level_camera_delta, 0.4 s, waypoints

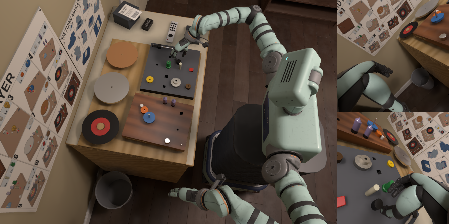R 101 996 731, 0 100 0, -93 0 -36, 30, tips 12 18 105, 21 60 105, 5 61 105. L 100 903 49, 0 100 0, 99 0 -16, 81, tips 13 10 103, 18 -89 104, 3 -90 105. Base. Camera 1095, 4 92 39, 100 -4 0

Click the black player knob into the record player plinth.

R500538498500500500499t500500500i500500500m500500500 L500500500 B500500500
